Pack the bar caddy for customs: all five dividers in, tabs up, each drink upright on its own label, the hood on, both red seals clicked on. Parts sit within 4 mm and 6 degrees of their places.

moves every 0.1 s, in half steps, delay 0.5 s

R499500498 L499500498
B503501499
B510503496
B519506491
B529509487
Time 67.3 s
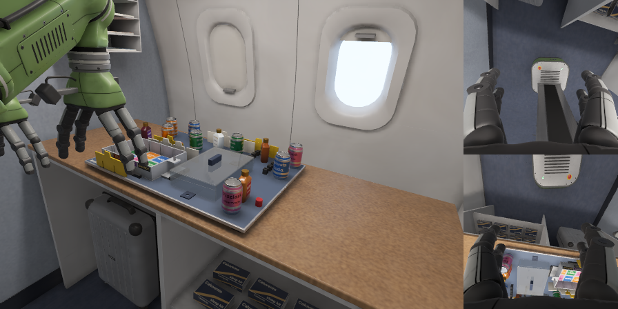C522 R442549368500600500406500534126t518426647i518574647m482574647r482426647e427513297 L378566395500600500594500466126t518574647i518426647m482426647r482574647e335518333

B538512483
B546514480
B551515477
B555516476
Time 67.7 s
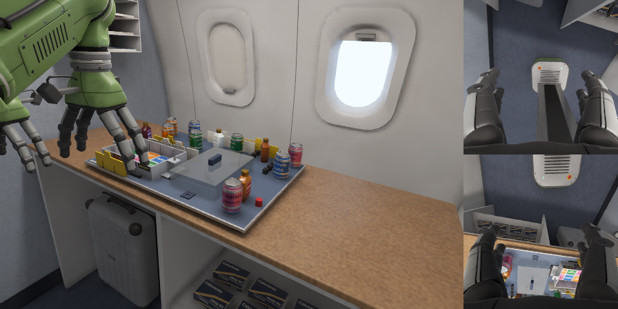C522 R443549369500600500406500535126t518426647i518574647m482574647r482426647e427513299 L379566396500600500594500465126t518574647i518426647m482426647r482574647e335518335

B557517475
L501498497 B558517474
B556516474
B553515476
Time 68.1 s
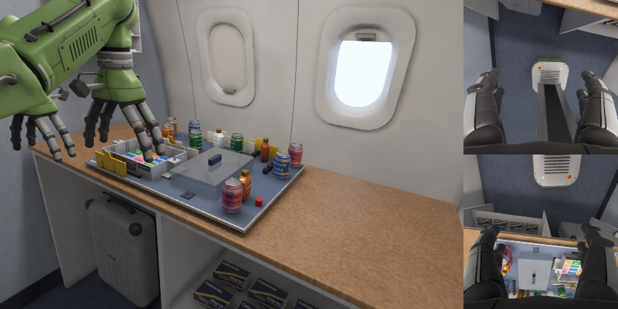C522 R448549384500600500408500540126t518426647i518574647m482574647r482426647e428514313 L386566415500600500592500460126t518574647i518426647m482426647r482574647e338518354

R500498497 B549515478
B542513481
B535511484
B526508489
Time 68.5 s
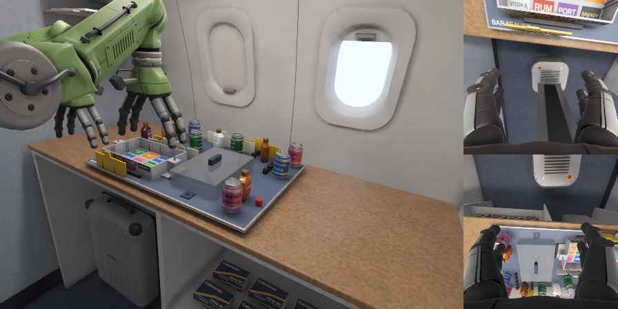C522 R456549404500600500412500547126t518426647i518574647m482574647r482426647e431513334 L397566440500600500588500453126t518574647i518426647m482426647r482574647e344518382

B517505493
B507502497
hold
hold
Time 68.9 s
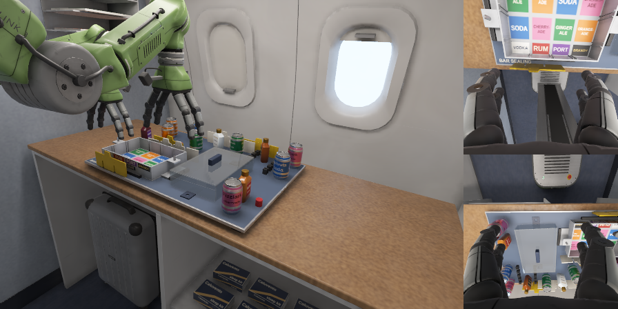C522 R465549421500600499415500553126t518426647i518574647m482574647r482426647e435513352 L408566460500600499585500447126t518574647i518426647m482426647r482574647e352518406

hold
hold
hold
hold
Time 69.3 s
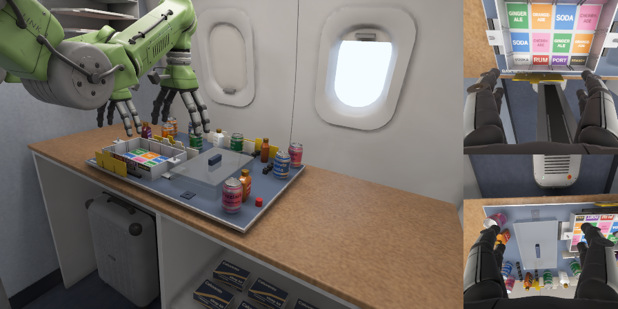C522 R467549425500600499416500554126t518426647i518574647m482574647r482426647e437513359 L411566466500600499584500446126t518574647i518426647m482426647r482574647e355518414

hold
hold
hold
R517498523t500505500i500495500m500495500r500505500 L495466504t500495500i500505500m500505500r500495500e507494505
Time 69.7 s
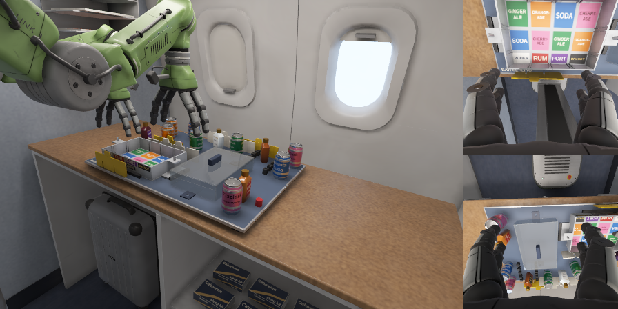C522 R467549424500600500416500554126t518426647i518574647m482574647r482426647e437513359 L411566464500600500584500446126t518574647i518426647m482426647r482574647e355518414

R536498548t500510500i500490500m500490500r500510500 L491436518498498501500t500489500i500511500m500511500r500489500e516484515
R546498558502500499500t500511500i500489500m500489500r500511500 L493436551497492503500t500488500i500512500m500512500r500488500e533480535
R551500551t500510500i500489500m500489500r500511500 L493452582495486504500t500490500i500511500m500511500r500489500
R563500531503498497500t500507500i500489500m500489500r500511500 L481464598493470504500t500493500i500511500m500511500r500489500
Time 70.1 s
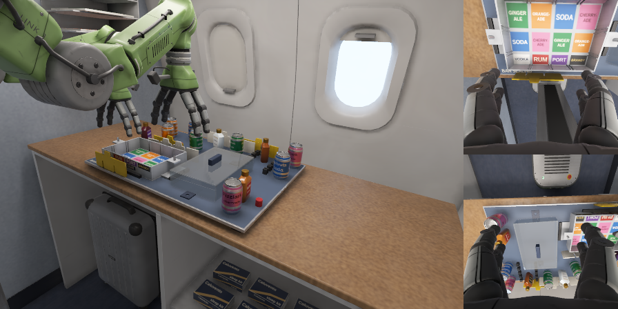C522 R467549425500600500416500554126t518426647i518574647m482574647r482426647e437513359 L411566465500600500584500446126t518574647i518426647m482426647r482574647e355518415

R572498510506494498500t500506500i500489500m500489500r500511500 L466472599493452504500t500495500i500511500m500511500r500489500
R576498506507492496500t500505500i500489500m500489500r500511500 L455478586494436502500t500495500i500511500m500511500r500489500
R581496512506488495500t500506500i500489500m500489500r500511500 L447480571496424501500t500494500i500511500m500511500r500489500
R584494510505484496500t500507500i500496500m500496500r500504500 L449486554496420501500t500493500i500504500m500504500r500496500
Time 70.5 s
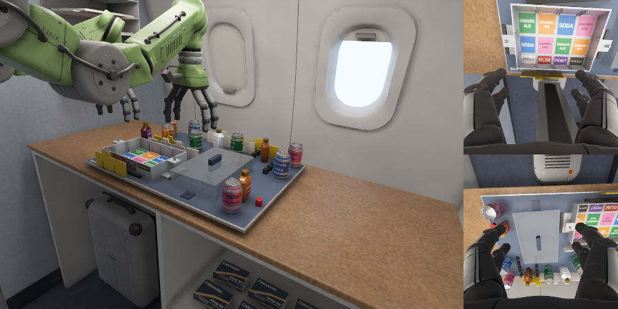C522 R475549434500600500416500554110t518437647i518563647m482563647r482437647e442513368 L410555472499600498586500449109t518562647i518438647m482438647r482562647e359516418

R585494501506478495500t500508500i500496500m500496500r500504500 L454490542494418500500t500492500i500504500m500504500r500496500
R585494489507470496500t500509500i500497500m500497500r500503500 L459490532496418498500t500491500i500503500m500503500r500497500
R583494474507464496500t500502500i500491499m500491499r500509499 L463492524497420500500t500492500i500518498m500518498r500482498
R579492460509456495500t500517498i500468494m500468494r500532494 L468492527499420498500t500502500i500502500m500502500r500498500
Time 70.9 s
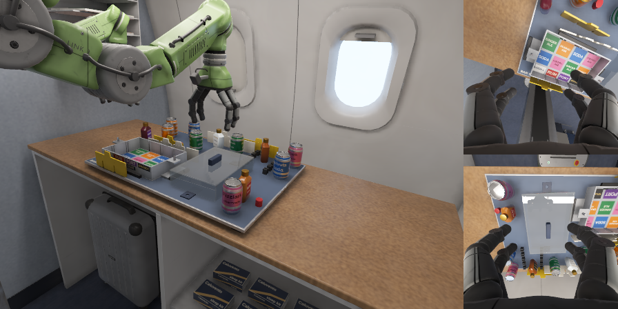C522 R491549438501600503413499550089t518445647i518550647m482550647r482450647e448513376 L402550493499600491599499486089t518555647i518450647m482450647r482550647e366509432

R572492449509450495500t500501500i500500499m500500499r500500499 L472494535499418498500t500499500
R564492446509446498500t500499500i500508501m500508501r500492501 L476494536497418497500
R555492448507444499500t500494500e518492493 L479494537497420497500e493508516
R546492456504450499500 L482496531500428497500e495506512
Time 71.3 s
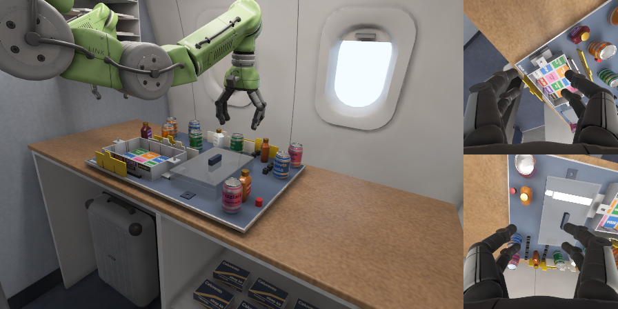C522 R510548438502600508405499533074t518455647i518544647m482544647r482456647e457512381 L393547502506599489589500546073t518545647i518456647m482456647r482544647e364507439

R537494463503458500500e517490499 L485496526500436497500e494506505
R527494470503466500500e522482495 L487496519500446497500e495506504
R517496477503474500500e516482497 L489496515502460499500
R510496487502486499500 L492498506500478500500
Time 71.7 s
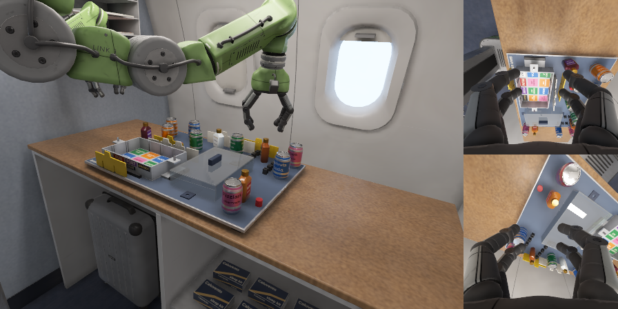C522 R525547428499599515400499495065t518458647i518539646m482539646r482461647e464509379 L387546509514599493546500589069t518543647i518458647m482458647r482542647e362510443

L496500501500492500500
hold
R497498500
hold
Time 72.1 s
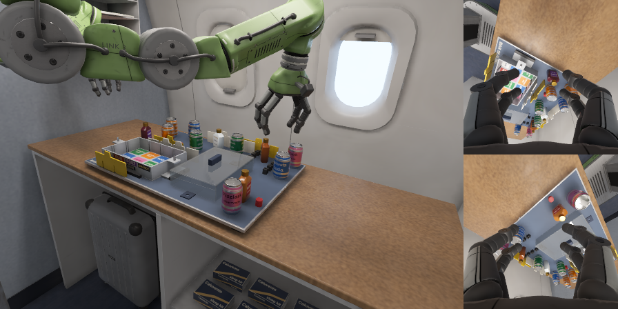C522 R532546420493598516406499466069t518457646i518543647m482543647r482457647e470506377 L385546515517598500503500600069t518543647i518458647m482458647r482543647e361511444

hold
L499496496
R497496497 L498496494
hold
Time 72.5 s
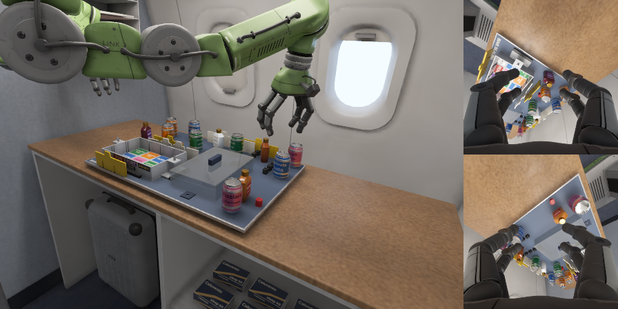C522 R533546420493598516407500462069t518457646i518543647m482543647r482457647e471505377 L384546516517598501496500600069t518543647i518458647m482458647r482543647e361512445

hold
hold
R499500498
R499508498e501510502 L499508498e501504502
R499522498e501522502 L499524498e500518500
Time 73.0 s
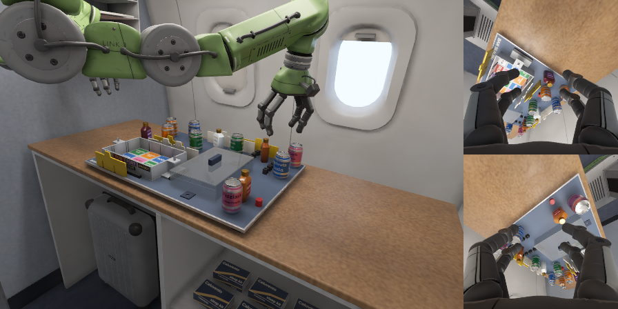C522 R533546419493598516407500462069t518457646i518543647m482543647r482457647e471505377 L384545516517598501496500600069t518543647i518458647m482458647r482543647e361512444

R499534498e500530500 L499534498e500530500
R497534500e500532500 L499534498e500532500
R497530500e500530500 L499530498e501530502
R499528498e501530502 L499528498e501530502
R497528497e501530502 L499528498e501530502
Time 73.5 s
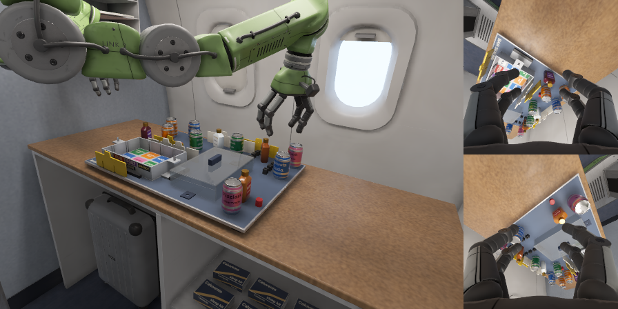C522 R533546419493598516407500462069t518457646i518543647m482543647r482457647e471506377 L384546516517599501496500600069t518543647i518458647m482458647r482543647e361512444

R497528497e501530502 L499528498e501530502
R499526498e501528502 L499526498e500530503
R499528498e501530502 L499528498e501530502
R499528498e501530502 L499530498e500530500
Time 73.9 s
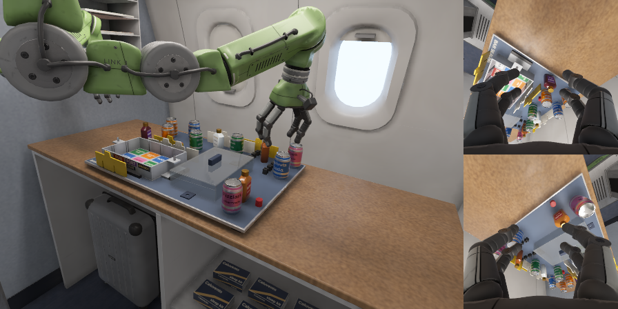C522 R533554420493598516407500462069t518457646i518543647m482543647r482457647e470512377 L384554516517599501496500600069t518543647i518458647m482458647r482543647e360519444

R499528498e501528502 L499528498e500530503
R499522498e504526502 L497522497e500526503
R499510498e504518502 Le500516503
Re504508502 Le501506504
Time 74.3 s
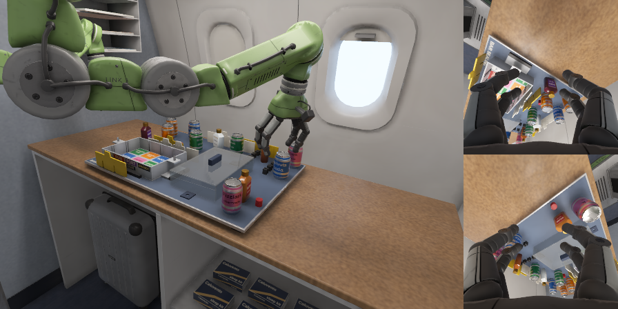C522 R533560419493598516407500462069t518457646i518543647m482543647r482457647e470519377 L384560516517598501496500600069t518543647i518458647m482458647r482543647e360525444

hold
L499500498
hold
L503500497t500497500i500503500m500503500r500497500
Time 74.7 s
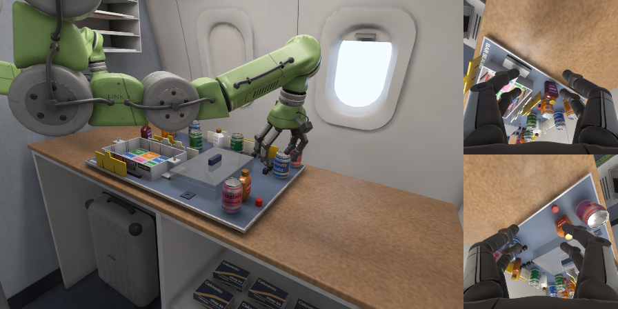C522 R533566419493598516407500462069t518457646i518543647m482543647r482457647e470525377 L384566516517598501496500600069t518543647i518458647m482458647r482543647e360532444

Re501502502 L528500490500506503500t500492500i500508500m500508500r500492500e510492497
L558500479501512504500t500488500i500512500m500512500r500488500e520490496
L582498470501518504500t500488500i500512500m500512500r500488500
L596498465500522506500t500487500i500512500m500512500r500488500
L601498464501522507500t500492500r500491500
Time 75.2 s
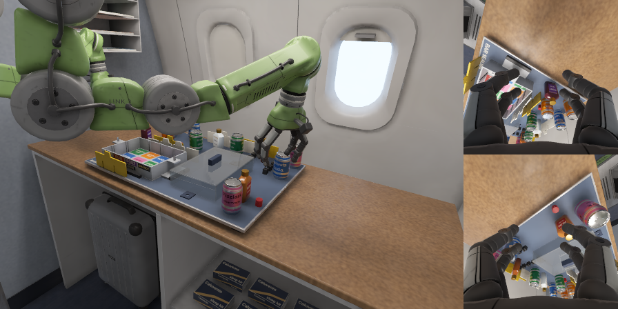C522 R533567419493598516407500462069t518457646i518543647m482543647r482457647e471526377 L384566516517598501496500600069t518543647i518458647m482458647r482543647e361532444

L602498463501522507500t500487496i500518495m500518495r500482495
L604498465501522504500t500497500i500502500m500502500r500498500
L605498463501522504500t500495498i500507498m500507498r500493498
L604498462502522506500t500483493i500524490m500524490r500476490
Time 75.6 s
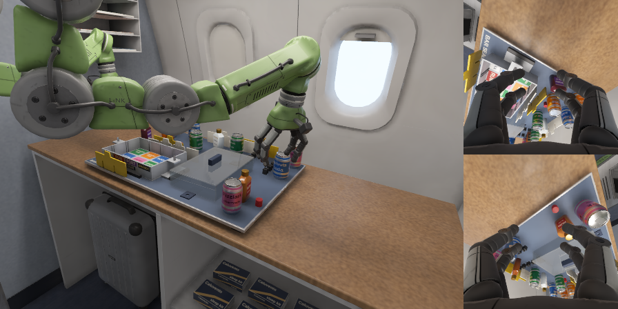C522 R533567419493598516407500462069t518457646i518543647m482543647r482457647e471526377 L395567512515599500504500600048t518531647i518468647m482468647r482532647e364531443

L602500463502522506500t500501501i500499501m500499501r500501501
L601508464502522506500
L597516465503522503500
L578532471503518503500
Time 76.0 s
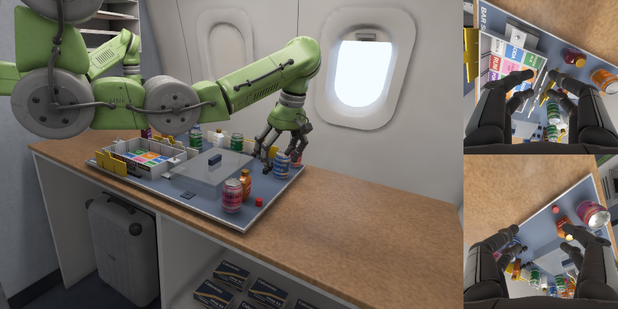C522 R533567419493598516407500462069t518457646i518543647m482543647r482457647e471526377 L418566504508600498521500598021t518518645i518482645m482482645r482518645e374530444

L554546480501512502500
L528546490502506499500
L507538496
L499522498
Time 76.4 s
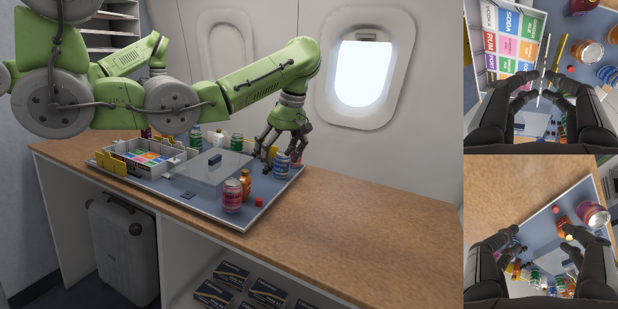C522 R533567419493598516407500462069t518457646i518543647m482543647r482457647e470526377 L441567496502600499537500593014t518516645i518486645m482486645r482514645e386527445

L497510500
hold
hold
hold
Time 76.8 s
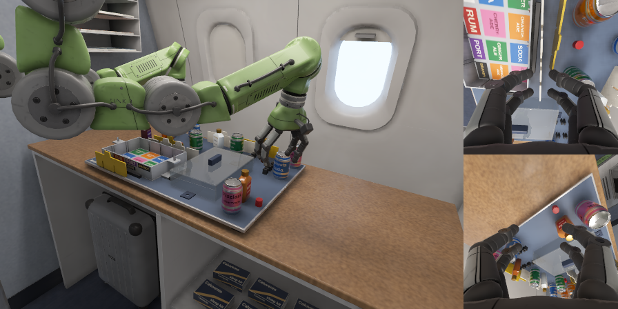C522 R533567419493598516407500462069t518457646i518543647m482543647r482457647e470526377 L454576492499600500546501589025t518520647i518480646m482480646r482520646e395530445

hold
hold
hold
L496498501
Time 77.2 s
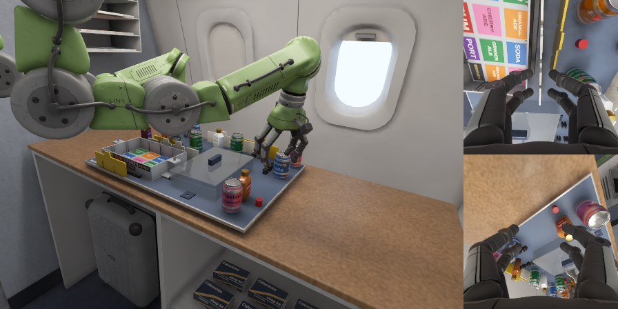C522 R533567419493598516407500462069t518457646i518543647m482543647r482457647e470526377 L454579492500600500546500589025t518520647i518480646m482480646r482520646e394532445

L494498502
hold
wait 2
L496512498t500495500i500505500m500505500r500495500
L496524498
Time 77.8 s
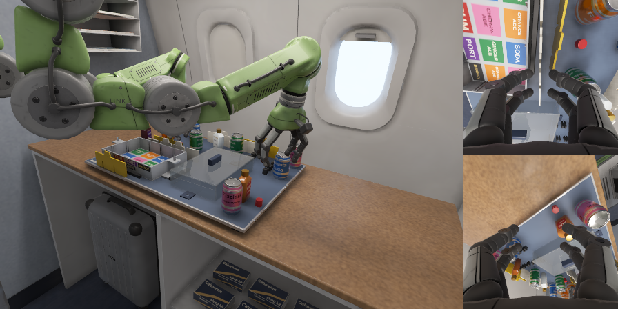C522 R533567419493598516407500462069t518457646i518543647m482543647r482457647e470526377 L454579492500600500546500589025t518520647i518480646m482480646r482520646e394532445

L496530498t500495500
L497532497t500495500i500505500m500505500r500495500
L497530497500500500500t500495500i500505500m500505500r500495500
L497526500t500495500i500505500m500505500r500495500
L497520500t500495500i500505500m500505500r500495500
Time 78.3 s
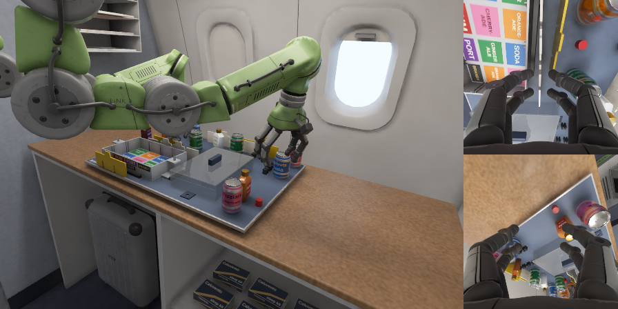C522 R533567419493598516407500462069t518457646i518543647m482543647r482457647e471526377 L454581492500600500546500589020t518518647i518482647m482482647r482518647e394533445

L497512500t500495500i500505500m500505500r500495500
Lt500495500i500505500m500505500r500495500
L496502498t500500499i500499500m500501500r500495500
Lt500484491i500523487m500523487r500478487
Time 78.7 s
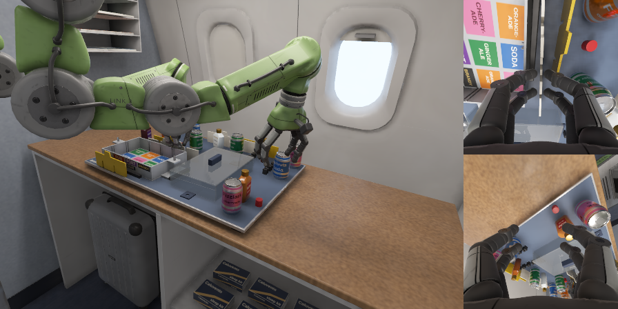C522 R533567419493598516407500462069t518457646i518543647m482543647r482457647e470526377 L454588492500600500546500589008t518511647i518487647m482487647r482513647e393536445

L496500498t500469479i500542468m500542468r500459468
L496480498t500460467i500551449m500551448r500450448
L495456497t500461468m500551450r500451451
L489432493500502500500r500452452
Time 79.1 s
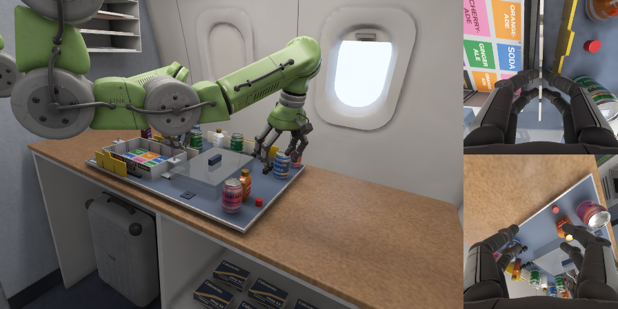C522 R533567419493598516407500462069t518457646i518543647m482543647r482457647e470526377 L454590492500600500546500589001t518508648i518491647m482491647r482508647e393537445

L481420484m500550451
L462426467498506501500t500463470
L441444453498508501500
L435468448500508500500
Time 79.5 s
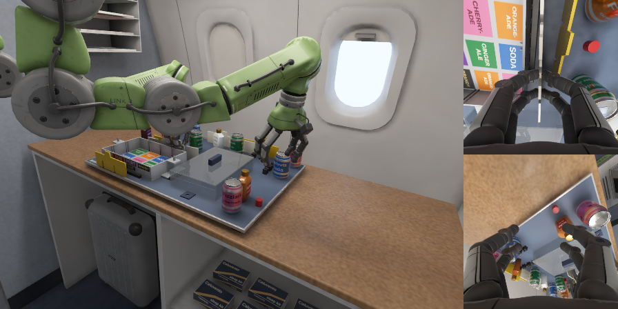C522 R533567419493598516407500462069t518457646i518543647m482543647r482457647e471526377 L454587492500600500546500589000t518505645i518493645m482493645r482505645e393537444

L438490448498510501500
L451510460500508503500
L467522473500504503500
L483524486498502501500
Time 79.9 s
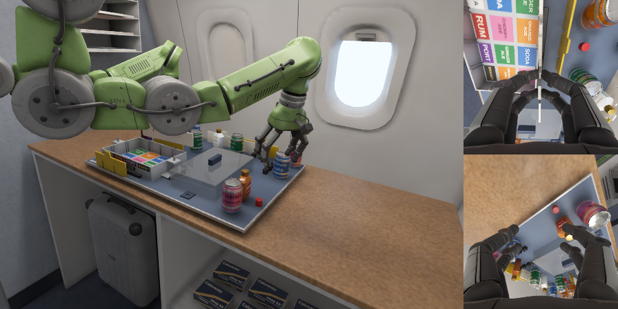C522 R533567419493598516407500462069t518457646i518543647m482543647r482457647e470526377 L448572487500600500549500587000t518505645i518493645m482493645r482505645e390531442

L493518495
L497510500
L497506500
hold
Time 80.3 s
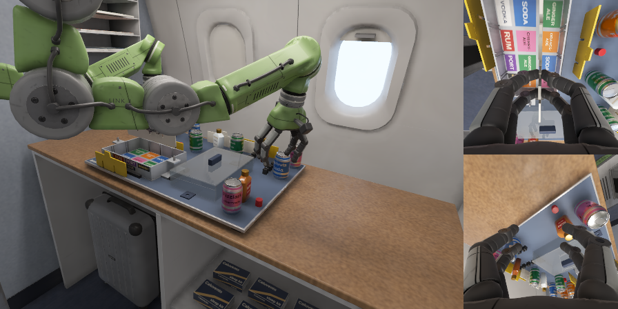C522 R533567419493598516407500462069t518457646i518543647m482543647r482457647e471526377 L437571477500600501554499584000t518505645i518493645m482493645r482505645e379532433

hold
hold
hold
L497498500500500503500t500467475i500547459m500546459r500456461
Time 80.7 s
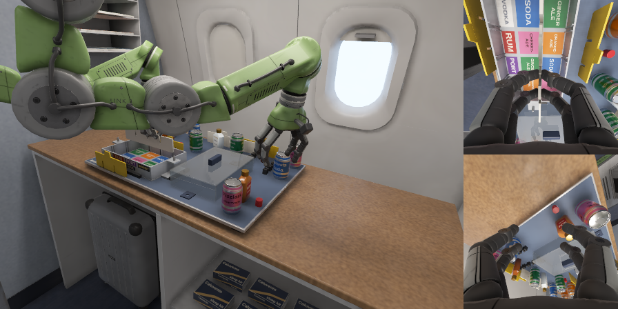C522 R533567419493598516407500462069t518457646i518543647m482543647r482457647e471526377 L435575476500600500554500584000t518505645i518493645m482493645r482505645e377535431

L497500503496502508500t500471481i500542468m500541468r500461470
L497498505496502508500t500476485i500536475m500536475r500467477
Lt500479488i500533479m500532479r500470481
L497500500t500480489i500530481m500530481r500472483
L496504498500500500500t500482490i500529483m500528483r500474484
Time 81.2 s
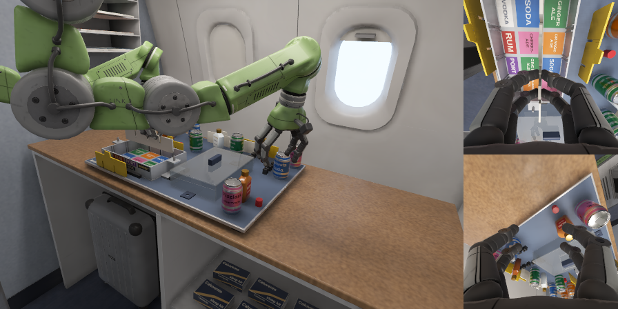C522 R533567419493598516407500462069t518457646i518543647m482543647r482457647e471526377 L435575476500600500554500584000t518505645i518493645m482493645r482505645e377535431

L496508498t500482490i500527484m500527484r500475485
L497510500t500483491i500526485m500526485r500476486
L499510498m500525486r500477487
L499510498t500484492i500525486m500524486
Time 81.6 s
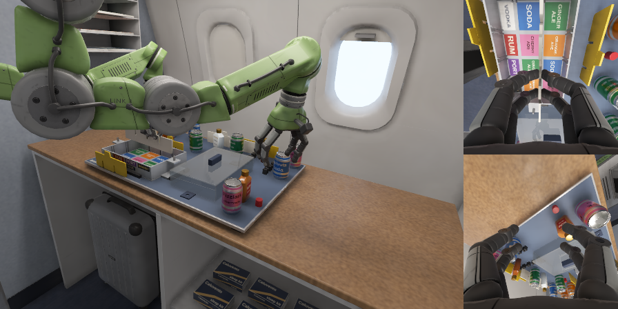C522 R533567419493598516407500462069t518457646i518543647m482543647r482457647e471526377 L435575477495600498555504584000t518506645i518492646m482493646r482506645e379532433

L497512500m500524487
L497510500r500478488
L497508500i500524487m500523487
Lt500484492
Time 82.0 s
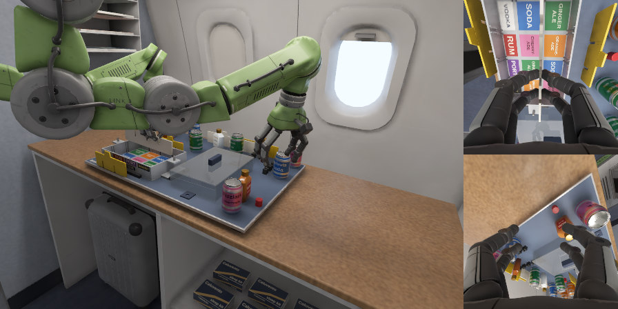C522 R533567419493598516407500462069t518457646i518543647m482543647r482457647e471526377 L435577477495600498555505584000t518506646i518492646m482493646r482506646e379534433

hold
hold
L496510501
L497522500
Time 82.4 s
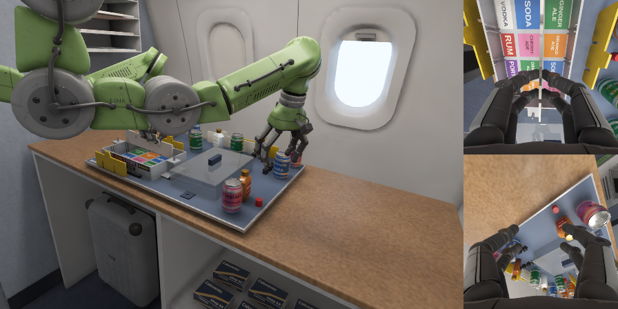C522 R533567419493598516407500462069t518457646i518543647m482543647r482457647e471526377 L435579477495600498555505584000t518506646i518492646m482493646r482507646e379535433

L494528500
L493530501
L496526501
L496520501
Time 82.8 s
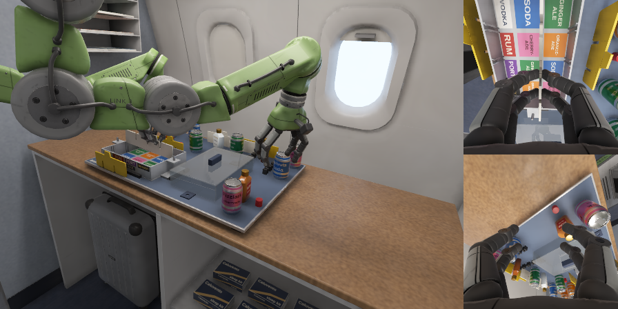C522 R533567419493598516407500462069t518457646i518543647m482543647r482457647e471526377 L435580477495600498555504584000t518506646i518492646m482493646r482507646e379536433

L497514500
L497506500
hold
hold
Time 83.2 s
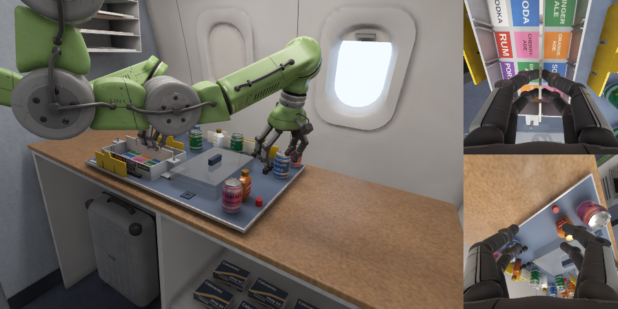C522 R533567419493598516407500462069t518457646i518543647m482543647r482457647e471526377 L435586477495600498555505584000t518506646i518492646m482493646r482507646e378539432

L496502501t500492496i500513494m500512494r500488494
Lt500499500i500501500m500501500r500499500
Lt500501500i500499500m500499500r500501500
L497500500t500502500i500499500m500499500r500501500
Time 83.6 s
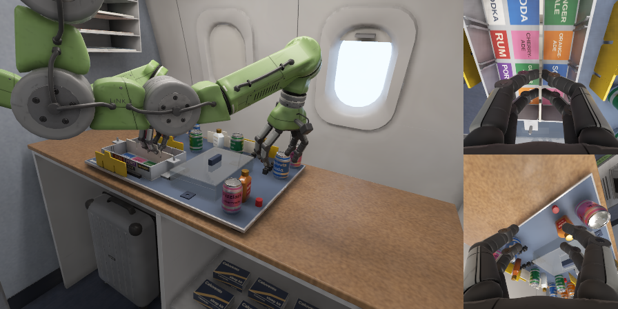C522 R533567419493598516407500462069t518457646i518543647m482543647r482457647e471526377 L435589477495600498555505584000t518506646i518492646m482493646r482507646e378541432

Lt500502499i500499499m500498499r500502499
Lt500502500i500498500m500498500r500502500
Lt500508500i500491500m500491500r500510500
L497496500t500514500i500486500m500486500r500514500
L497484500t500516500i500484500m500484500r500516500
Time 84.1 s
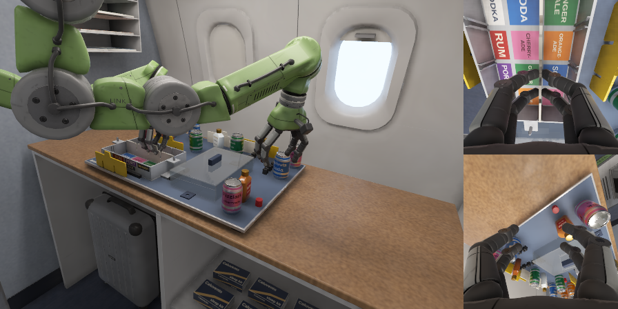C522 R533567419493598516407500462069t518457646i518543647m482543647r482457647e471526377 L435589477495600498555505584001t518508647i518490647m482491646r482508647e378541432

L497472497i500489500
L497456497t500506500
L499442498
L497438500
L497440500
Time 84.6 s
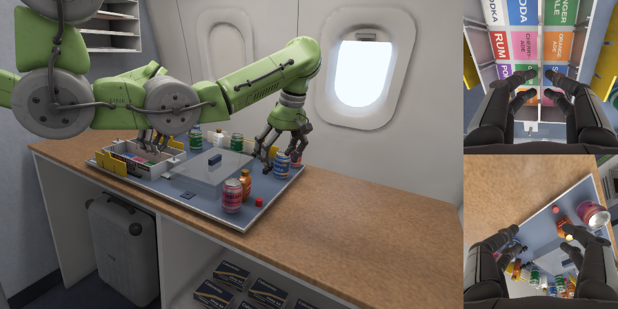C522 R533567419493598516407500462069t518457646i518543647m482543647r482457647e471526377 L435589477495600498555505584018t518516646i518483646m482483646r482516646e378541432

L497450500
L497462500
L497480500
hold
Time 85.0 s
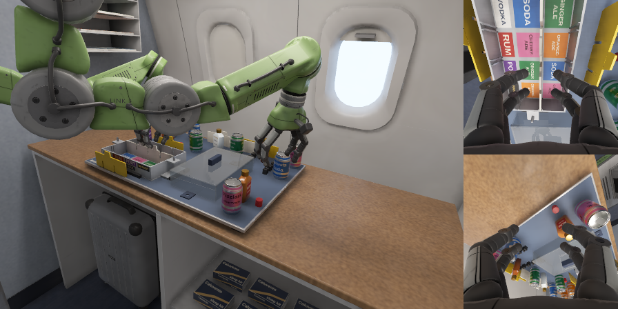C522 R533567419493598516407500462069t518457646i518543647m482543647r482457647e471526377 L435580477495600498555504584040t518528646i518472647m482472646r482527646e378536433

hold
hold
hold
hold
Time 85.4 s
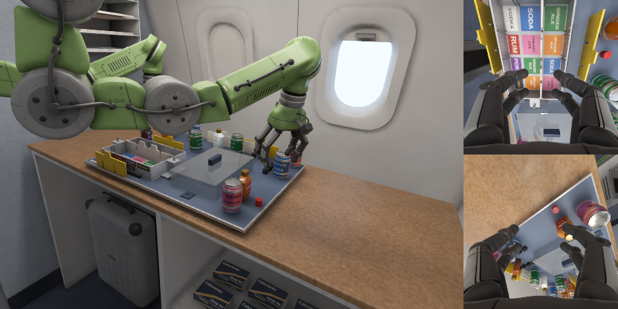C522 R533567419493598516407500462069t518457646i518543647m482543647r482457647e471526377 L435569477495600498555504584040t518528646i518472647m482472646r482527646e379529433

L499500498
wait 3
B504500500
B513500500
B524500500
B529500499
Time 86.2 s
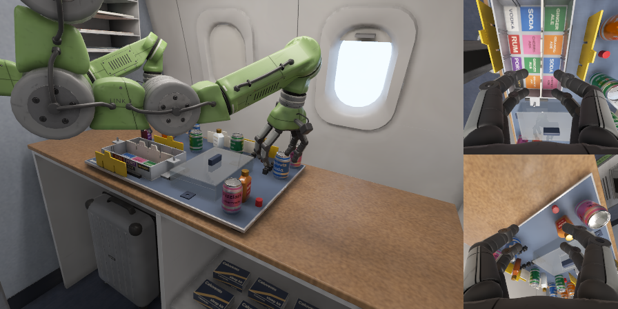C522 R533567419493598516407500462069t518457646i518543647m482543647r482457647e471526377 L435569477495600498555505584040t518528646i518472647m482472646r482527646e379528433

B524500499
B512500500
hold
hold
hold
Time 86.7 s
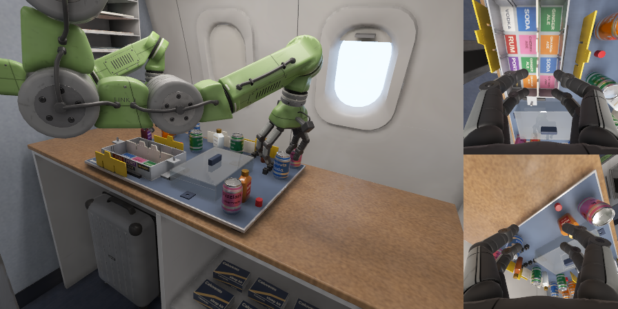C522 R535566423494598517407501462069t518457646i518543647m482543647r482457647e474526381 L437568480495600498555504584040t518528646i518472647m482472646r482527646e382528438

hold
hold
hold
hold
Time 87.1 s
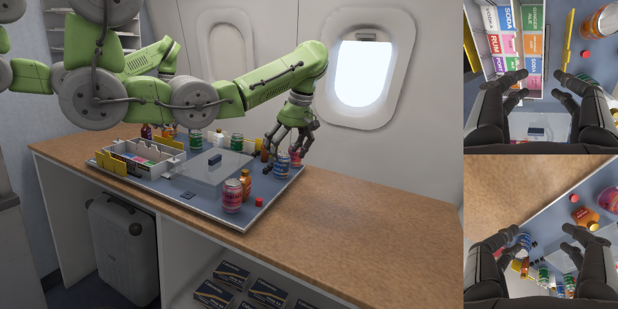C522 R541568431493599516407499462069t518457646i518543647m482543647r482457647e477526387 L443570489495600497555505583040t518528646i518472647m482472646r482527646e386528443

hold
hold
hold
R497496500e505502503 L497498500e504500505
